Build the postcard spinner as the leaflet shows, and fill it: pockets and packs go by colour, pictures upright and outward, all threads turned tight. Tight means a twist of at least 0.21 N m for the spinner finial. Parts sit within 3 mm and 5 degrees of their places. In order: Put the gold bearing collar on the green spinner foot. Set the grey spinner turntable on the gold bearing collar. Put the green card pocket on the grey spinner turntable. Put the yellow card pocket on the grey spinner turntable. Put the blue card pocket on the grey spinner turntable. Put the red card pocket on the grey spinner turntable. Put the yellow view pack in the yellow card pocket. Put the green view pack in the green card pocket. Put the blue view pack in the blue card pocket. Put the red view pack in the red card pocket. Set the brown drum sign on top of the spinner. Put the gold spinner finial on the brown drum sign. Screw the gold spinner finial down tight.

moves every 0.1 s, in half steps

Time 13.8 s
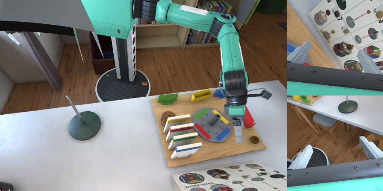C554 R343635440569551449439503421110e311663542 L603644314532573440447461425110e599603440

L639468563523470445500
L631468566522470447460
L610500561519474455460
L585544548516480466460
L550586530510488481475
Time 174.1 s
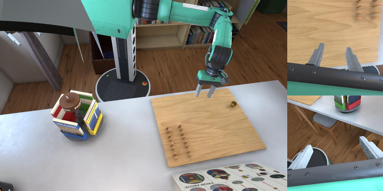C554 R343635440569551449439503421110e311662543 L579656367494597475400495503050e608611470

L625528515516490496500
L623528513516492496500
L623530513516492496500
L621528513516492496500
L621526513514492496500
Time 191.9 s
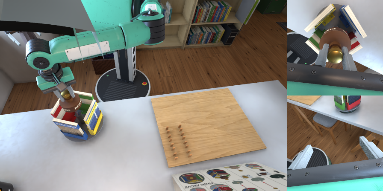C554 R343635440569551449439503421110e311662543 L425632342500600499410500457031e507579386

L502500502502608500500
L502500502502608500500
L502500502502606500500
L502498502502608500500
L502498502502608500500
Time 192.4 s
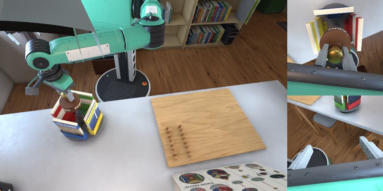C554 R343635440569551449439503421110e311662543 L425632342500600500414501551031e508583385

L502498502502608500500e494506499
L502498502502608500500
L502498502502608502500
L502498502502606502500
L502498502502608502500
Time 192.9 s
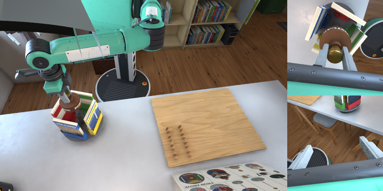C554 R343635440569551449439503421110e311662543 L425632342501600499495501600031e508585384

L502498502504606500500
L502498502504606500500
L502498502504606500500
L502498502504608500500
L504498501504608500500
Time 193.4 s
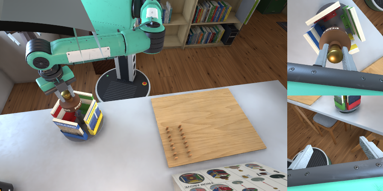C554 R343635440569551449439503421110e311662543 L425632342500600499580501560031e508587384

L504498501502606500500
L504498501502606498500
L502498502502608498500e492500501
L502498502502608500500
L502498502502604500500
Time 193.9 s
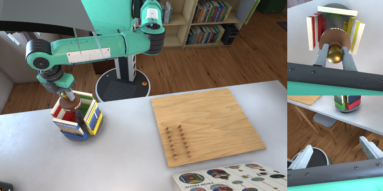C554 R343635440569551449439503421110e311662543 L425632342500600499595500468031e508589384

L502498502502586500500
L502498502500558500510
L502498502500512500508
L502498502500468500500
L502498502500428500500
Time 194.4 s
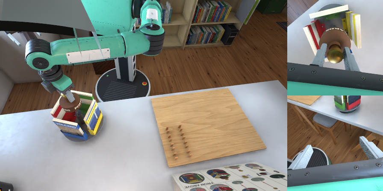C554 R343635440569551449439503421110e311662543 L425632342501600500588499453039e507589384

L502498502498404500500
L502498502498394500500
L504498501498392500500
L504498501498394500500
L502498502498394500500e496490502
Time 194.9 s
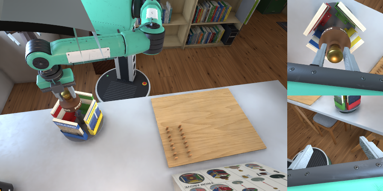C554 R343635440569551449439503421110e311662543 L425632342501600499589500545039e508588384

L502498502498394500500
L502498502498394500500
L502498502498392500500
L502498502498394500500
L502498502498392500500
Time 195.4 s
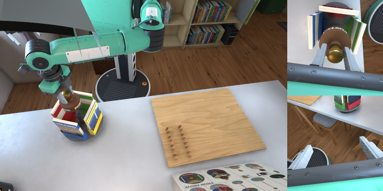C554 R343635440569551449439503421110e311662543 L425632342501600499512500599039e507586384

L502498502498394500500
L502498502498394500500e496488502
L502498502498392500500
L502498502498394500500
L504498501498394500500
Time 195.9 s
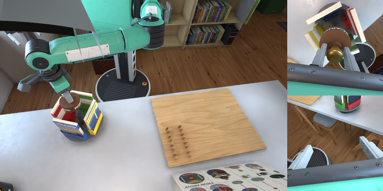C554 R343635441569551449439503421110e311662543 L425632342501600500425501566039e507583385

L504498501498394500500
L502498502498392500500
L502498502498394500500
L502498502498394500500
L502498502498394500500e495484505
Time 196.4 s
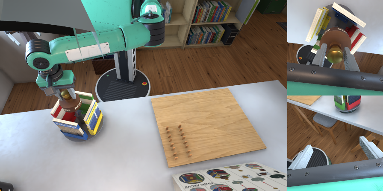C554 R343635440569551449439503421110e311662543 L425632342500600499403500474039e507581385

L502498502498392500500
L502498502498392500500
L502498502500394500500
L502498502500394500500
L502498502498398500500
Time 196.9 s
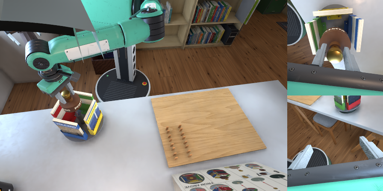C554 R343635440569551449439503421110e311662543 L425632342500600500467500405039e507577386

L502498504498414500500
L504496501498438500500
L504498501500466500500
hold
hold
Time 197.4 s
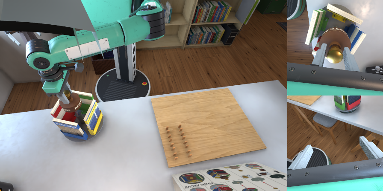C554 R343635440569551449439503421110e311662543 L425632342500600500505500400039e507575387

hold
L502498502500522500487
L502498502500546500500
L502498502500574500500
L502498502502594500500
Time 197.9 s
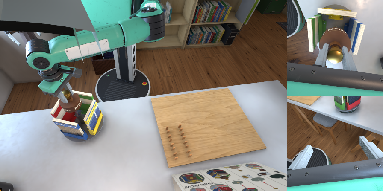C554 R343635440569551449439503421110e311662543 L425632342501600499465499406031e507577387

L502498502502606500500
L502498502502606500493
L502498502502608500504
L502498502502608500500
L502498502502608500500
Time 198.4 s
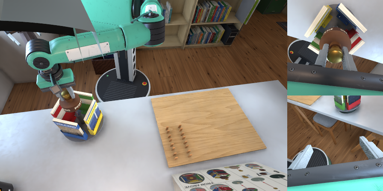C554 R343635440569551449439503421110e311662543 L425632342500600499403500476031e508580385

L502498502502608500500e496508499
L502498502502606500500
L502498502502606500500
L502498502502608500500
L502498502502608500500
